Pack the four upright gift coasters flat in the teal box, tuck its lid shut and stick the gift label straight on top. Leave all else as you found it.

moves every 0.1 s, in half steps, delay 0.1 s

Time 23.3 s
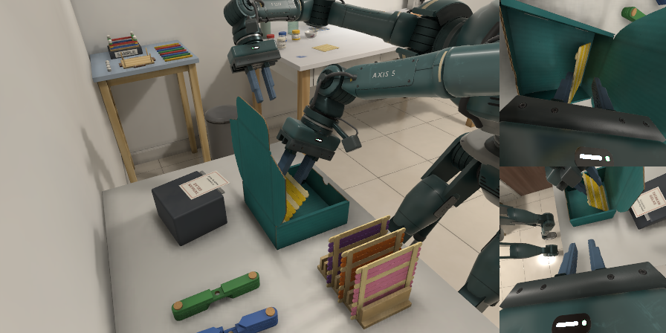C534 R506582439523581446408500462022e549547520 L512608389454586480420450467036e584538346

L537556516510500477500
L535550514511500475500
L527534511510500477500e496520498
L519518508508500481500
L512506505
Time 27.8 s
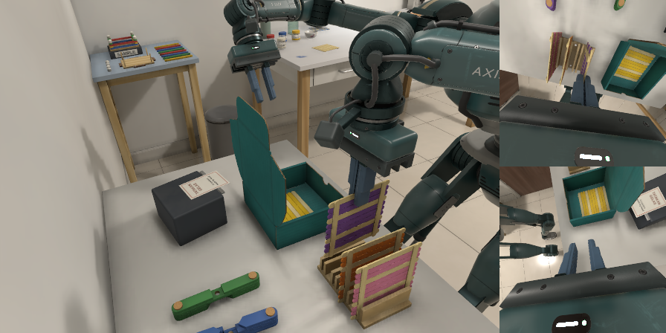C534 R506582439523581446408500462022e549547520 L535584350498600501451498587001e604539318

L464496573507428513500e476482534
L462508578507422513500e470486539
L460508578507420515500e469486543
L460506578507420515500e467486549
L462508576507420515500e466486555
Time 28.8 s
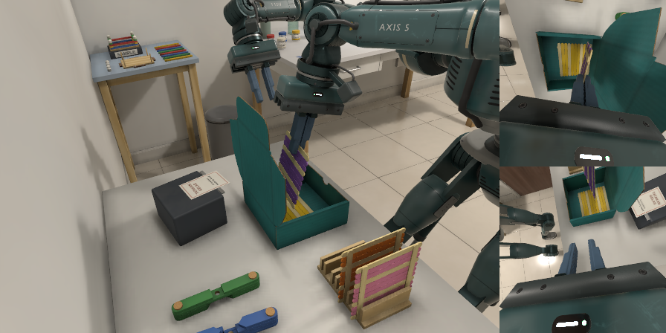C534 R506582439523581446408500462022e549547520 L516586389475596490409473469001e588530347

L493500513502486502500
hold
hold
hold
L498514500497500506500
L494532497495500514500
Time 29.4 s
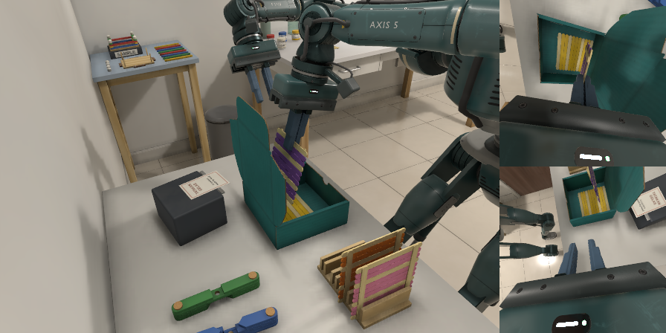C534 R506582439523581446408500462022e549547520 L515586390474596489411472463001e587530349

L490552495492500523500
L487564493489500529500e501504494
L486564495489500527500
L486554497492500521500
L490536497495500514500
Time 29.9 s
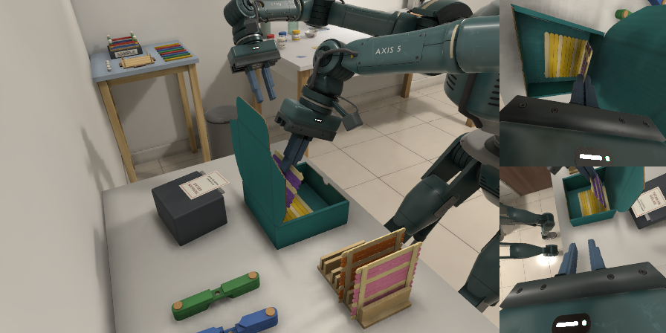C534 R506582439523581446408500462022e549547520 L512599389456588482419453466001e587531347

L494520497497500506517
hold
hold
hold
L500502500500500500518
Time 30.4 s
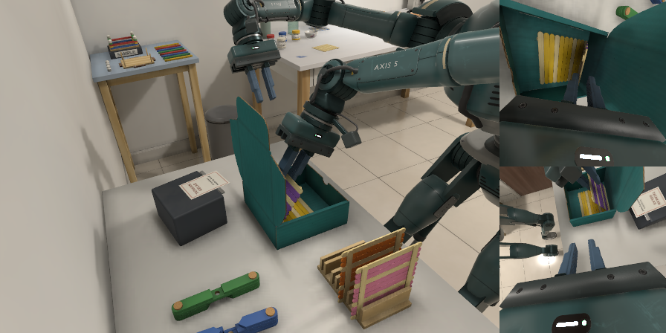C534 R506582439523581446408500462022e549547520 L511604389451585480422447467018e586533348

L506512501502500496500
L514528505503500492500
L523544510505500486500
L533556513508500481500e492522499
L537558514510500477500
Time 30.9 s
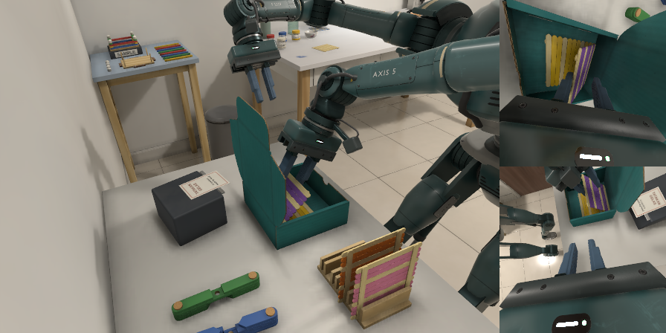C534 R506582439523581446408500462022e549547520 L513609390456588482419452466036e585536347

L533550513511500475500
L527534511508500477500
L519518508508500481500
L512508505
hold
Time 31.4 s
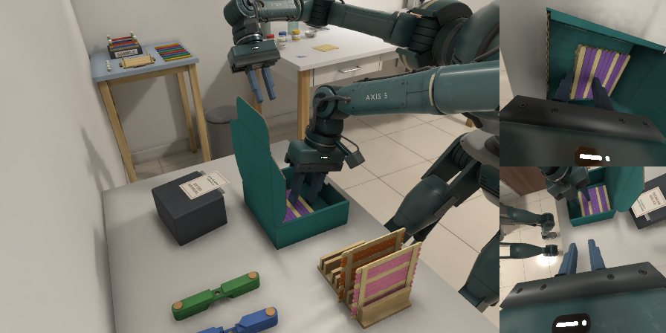C534 R506582439523581446408500462022e549547520 L521620393474596489411472463036e583543346

hold
hold
L500480500
L500460498500502498500
L503438490498510498500
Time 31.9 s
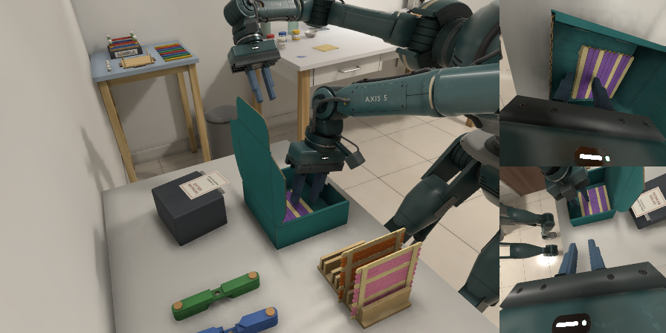C534 R506582439523581446408500462022e549547520 L522620393476596490411474463036e583543346

L507428475498520496492e523464474
L517432452497542494500e535468449
L524448426495562489500e543486430
L529464411493574487500e548500423
L532470403493582485494e552506423
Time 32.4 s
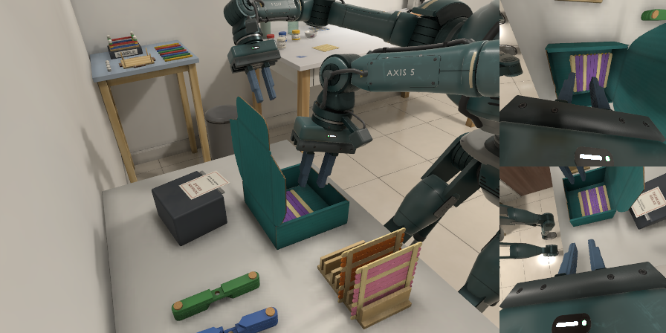C534 R506582439523581446408500462022e549547520 L526602381479598495402479497028e593536332

L535472399493586485500e551510431
L535474397493586485500e550510441
L533472395493588485500
L533472397493586485500
L531476411493576487500
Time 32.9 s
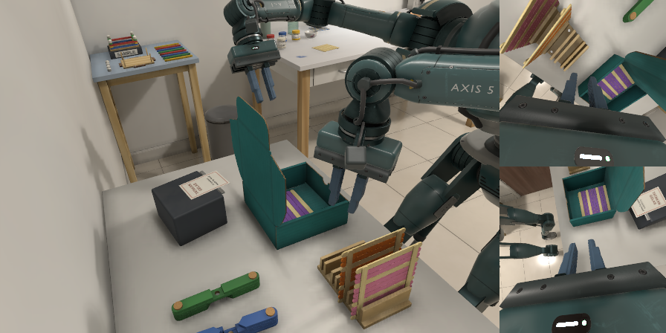C534 R506582439523581446408500462022e549547520 L535595354492600502427493568022e606539316

L526480424493564489500e528500479
L515488449495542493500
L507494473498522496500
L503498492
L500498498498502500500
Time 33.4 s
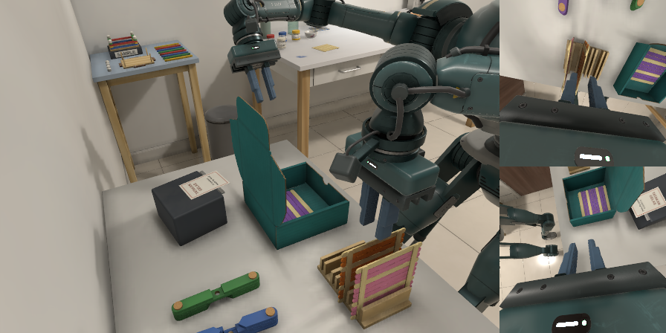C534 R506582439523581446408500462022e549547520 L540591339500600501461499592022e610539313

L500500500
hold
L500504500
L500520500
L500538500
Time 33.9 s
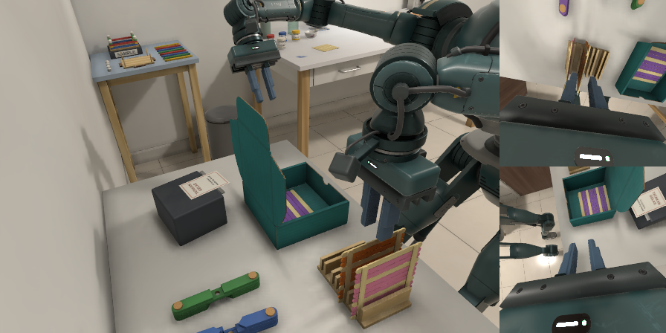C534 R506582439523581446408500462022e549547520 L540592339500600500461500592022e610540313

L498546500
L498542500502500500478
L500526500
L500510500500500500500
L500502500
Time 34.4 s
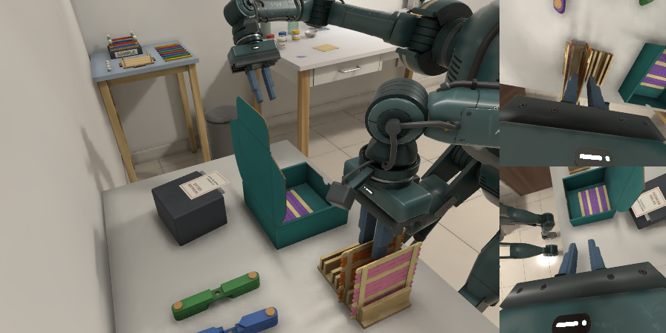C534 R506582439523581446408500462022e549547520 L540601339500600500461500592009e609544312

hold
hold
hold
hold
L500484502e502488502
L500464504e504480504
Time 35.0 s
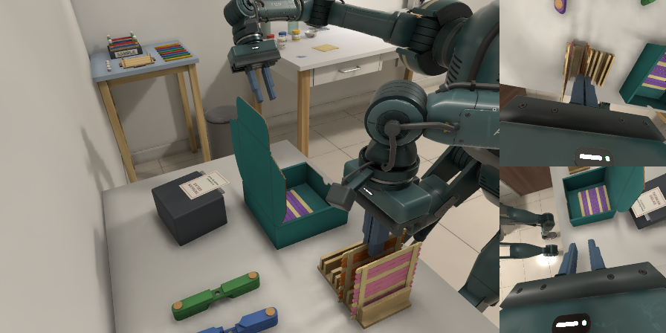C534 R506582439523581446408500462022e549547520 L540601339501600499461501592001e609543312

L497436506502498502500e505472507
L495418510502494502500e501466512
L487426527504478504500
L479448546503460506500
L469478567505442511500
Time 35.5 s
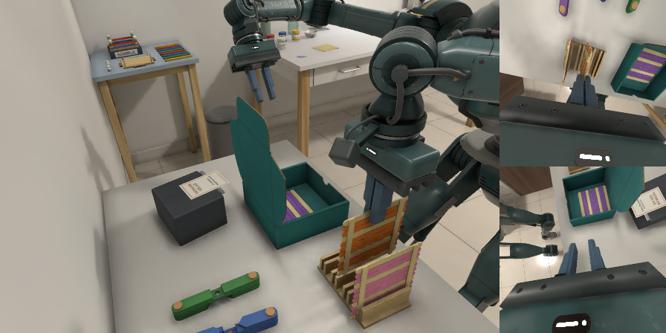C534 R506582439523581446408500462022e549547520 L539586342498600501455499589001e609537315

L459496584507428513500e468482537
L454506592507422515500e463480544
L454508592507420515500e461482550
L456508592507420515500e460482556
L456508590508418515500e459482564
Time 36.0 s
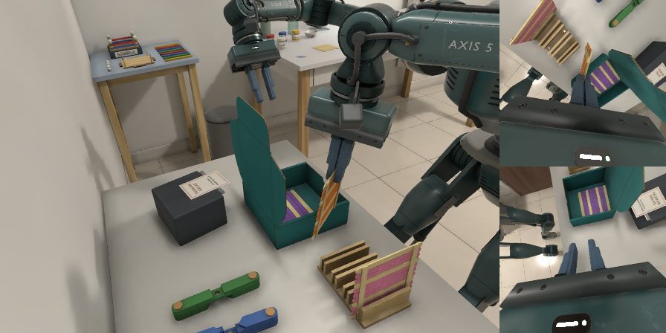C534 R506582439523581446408500462022e549547520 L527584366485599500409486538001e598531328

L457508588508420515500e458482574
L459508584507422513500
L464506573505434511500
L472504557505448511500
L485502533503468506500
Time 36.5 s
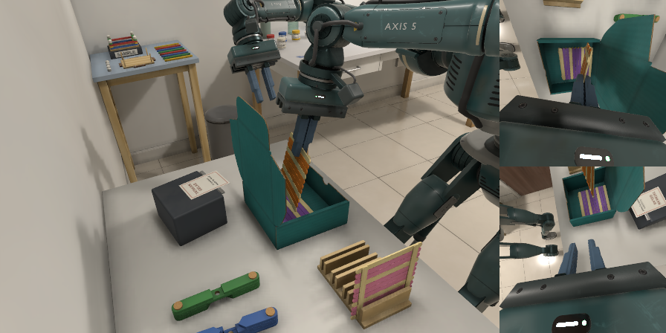C534 R506582439523581446408500462022e549547520 L517585386476597492406475478001e589528345

L492502515502484504500
hold
hold
hold
L498512498499500506500
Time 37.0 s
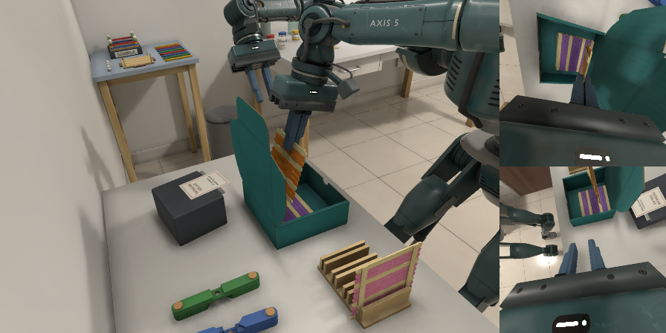C534 R506582439523581446408500462022e549547520 L515586390474596489411472463001e587528350

L494528497495500514500
L490548495490500521500e502496496
L488560495487500529500
L488560495489500527500
L488552495492500521500
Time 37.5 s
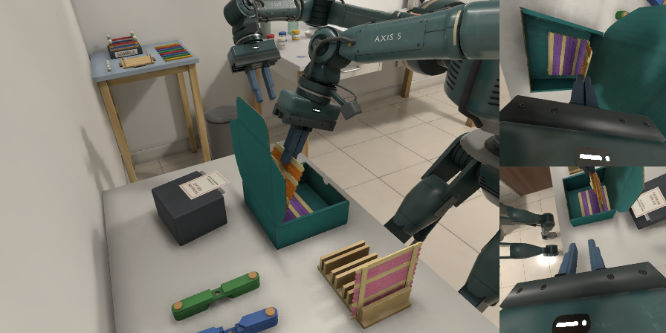C534 R506582439523581446408500462022e549547520 L513595389460590483417457465001e588528349

L490534497495500512500
L494518497497500506517
L496506498
hold
hold
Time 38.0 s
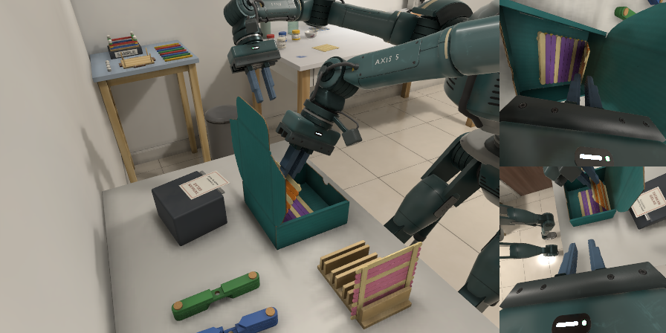C534 R506582439523581446408500462022e549547520 L511603389451585479422447467018e586530350

L502502500500500498518
L506512503502500496500
L514526505505500492500
L525544511505500486500e494516499
L533556513508500481500e492520501
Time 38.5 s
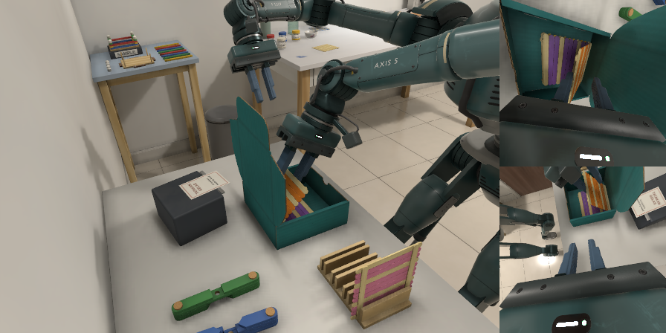C534 R506582439523581446408500462022e549547520 L512606389453586481421450466036e586531349

L537558516508502477500e490528497
L533550513511502475500
L525534511510500477500
L519520508508500481500
L512508505
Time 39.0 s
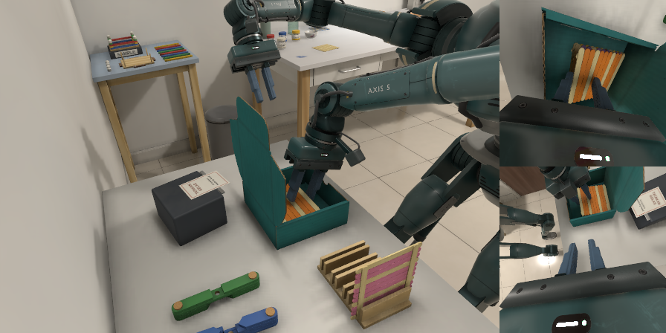C534 R506582439523581446408500462022e549547520 L521619393473596489412471463036e583540348

hold
hold
hold
L500482500
L502462498
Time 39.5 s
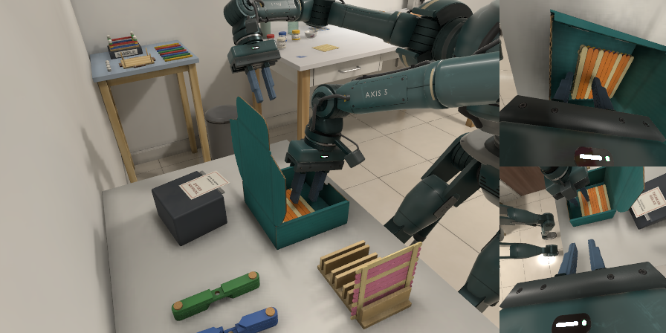C534 R506582439523581446408500462022e549547520 L522619393476596490411474463036e583539348

L505438488500508498500
L509426473498520496492e525466470
L518434442497542492500e538470444
L527450416495562489500e549486421
L533464397495576487500e558502410
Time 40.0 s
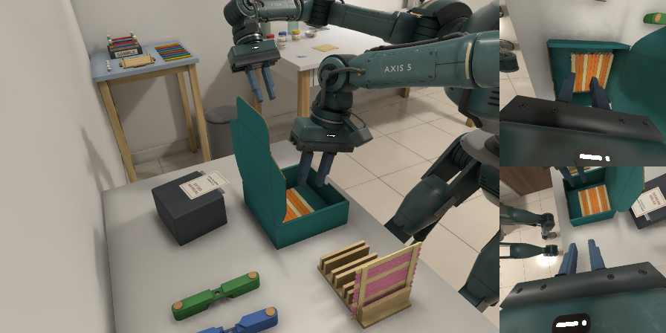C534 R506582439523581445408500462022e549547520 L526603382479598495403478490028e592533336

L538472389493582485494e561512412
L540474384492586485500e560516422
L540474384491586487500e557516434
L541474382493586485500e556514444
L538476385493586485500e549510457
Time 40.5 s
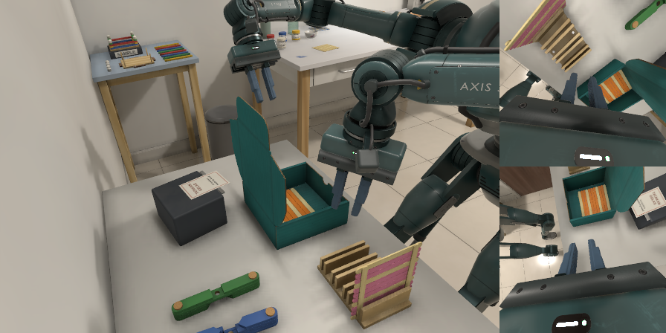C534 R506582439523581446408500462022e549547520 L535596355489599501418490556022e605536319

L535478397493578487500
L529480413493564489500
L520488444495542493500
L509494471498522496500
L503498490498510498500
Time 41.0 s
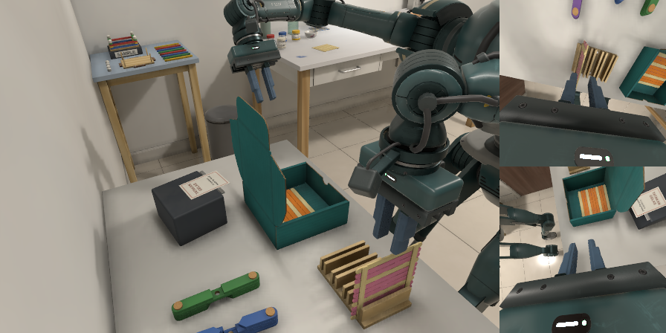C534 R506582439523581446408500462022e549547520 L543591332500600501460499592022e615538310

hold
hold
hold
L498520500500498500500
L498540500
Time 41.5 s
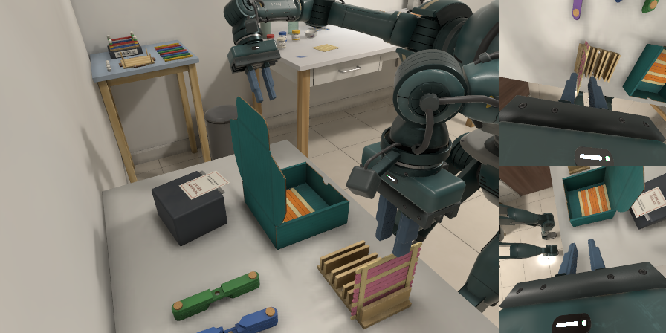C534 R506582439523581446408500462022e549547520 L543592332500600500461500592022e614539310

L500548498500498500500
L500540500500498500478e500512496
L500526500e498504500
hold
L500502500
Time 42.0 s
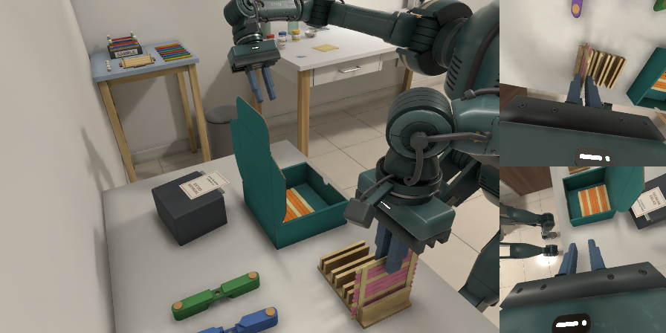C534 R506582439523581446408500462022e549547520 L543601332500600500460500592002e614542309

hold
hold
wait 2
L500484502
L498464504
L497434506502498502500
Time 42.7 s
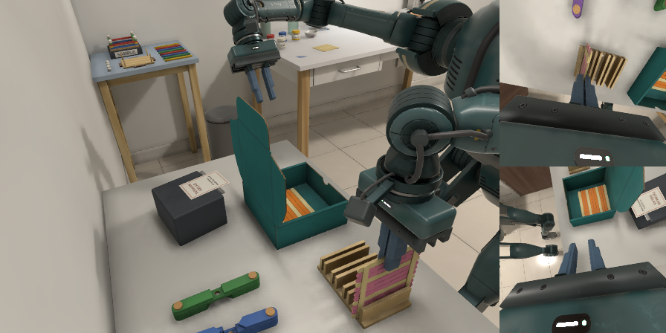C534 R506582439523581446408500462022e549547520 L543598332500600499460501592001e614541310

L497418512502494502500
L487426529504478504500e492464519
L476450552505462507500e481466526
L462476576505442511500e470474533
L456496592505430513500e462482538
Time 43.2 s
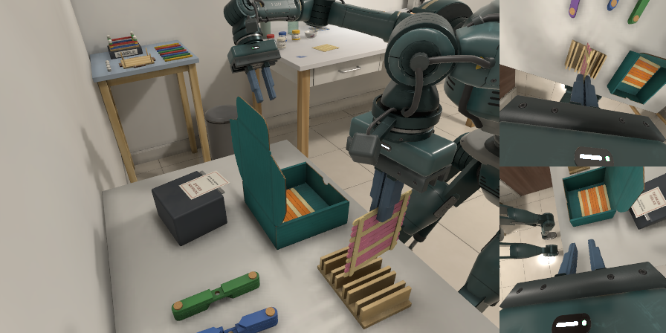C534 R506582439523581446408500462022e549547520 L538582342494600501438496578001e611533315

L453508602507424513500e457484544
L451508601509422513500e454480552
L451508601508422515500e451480561
L451506601507422515500e453480569
L451508601507420515500e449482581
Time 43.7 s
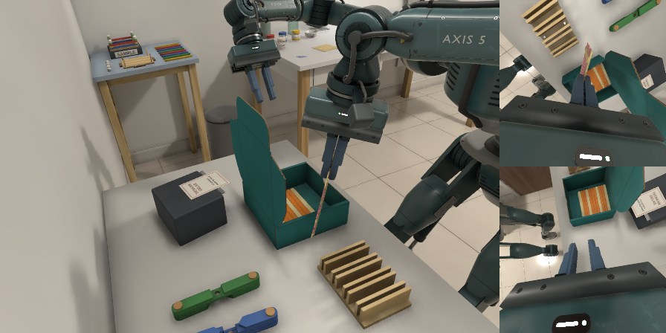C534 R506582439523581446408500462022e549547520 L525584369482598498403482519001e598528330

L454506598507422515500e453484588
L459506586507432513500e459490584
L467506569505446511500e468494573
L479504544503466506500
L492502521502482504500
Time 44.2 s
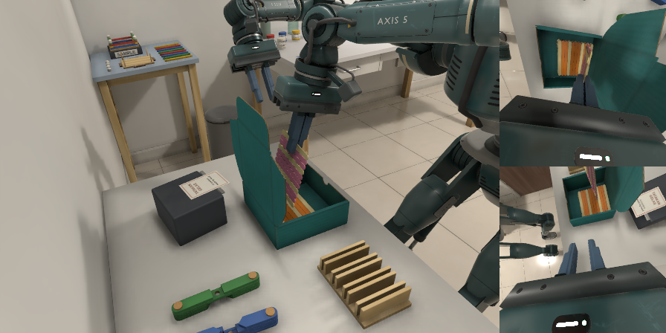C534 R506582439523581446408500462022e549547520 L515586390475596490410473466001e589525350

L497500506
hold
hold
hold
L498512498499500506500
L494526497495500514500
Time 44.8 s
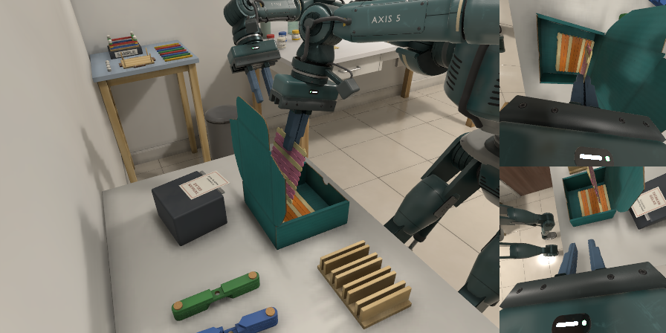C534 R506582439523581446408500462022e549547520 L515587390473596489412471463001e588525351

L490546495490500523500
L486556495487500529500
L486558495489500527500e497500508
L488548497492500521500e495502512
L490532497e495504510
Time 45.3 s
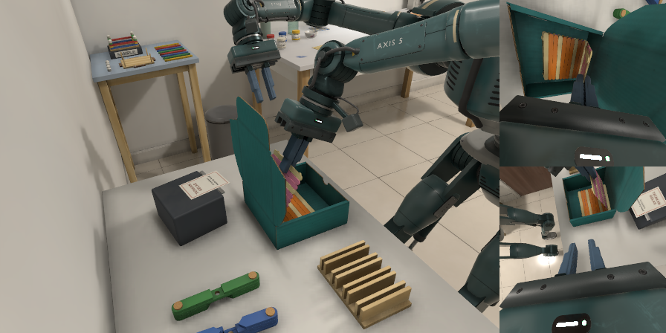C534 R506582439523581446408500462022e549547520 L511600389453586480421449467001e588526351

L494518497498500504517
L496506498500500502500
hold
hold
L502504500500500500518
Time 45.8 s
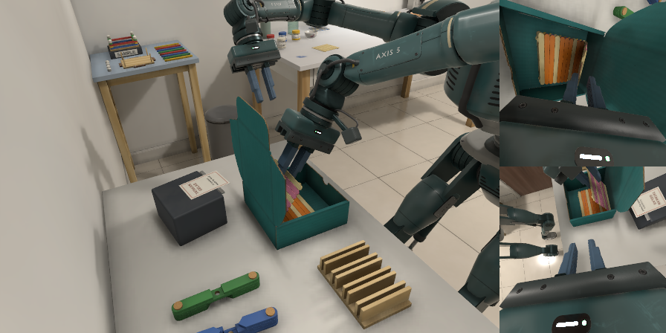C534 R506582439523581446408500462022e549547520 L511602389451585480422447467018e588526352

L506514503500500496500
L514528505503500492500
L525544511505500486500
L535554514508500481500
L537556516510500477500
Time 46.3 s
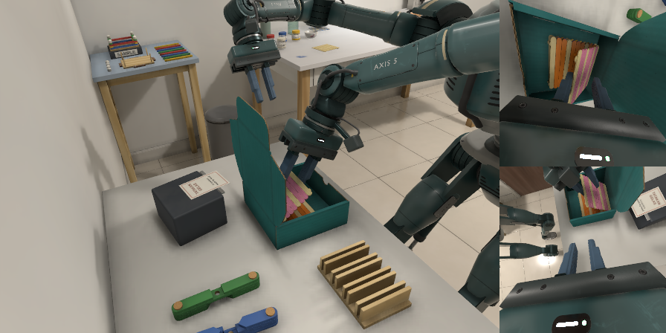C534 R506582439523581446408500462022e549547520 L514609390457589482418454466036e586529351

L533552515511500475500
L525536513510500477500e490526497
L519520508508500481500
L512508503
hold
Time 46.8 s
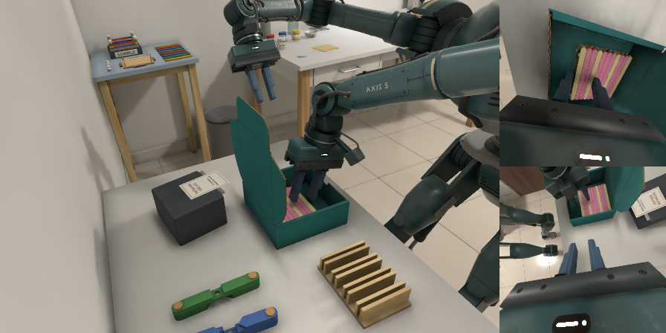C534 R506582439523581446408500462022e549547520 L522619393476596490411474463036e584536350

hold
hold
R493498493 L500482500
R484496482 L500460498
R473494471 L499434490506500499500
R462492460 L499418476512502499493e530468461
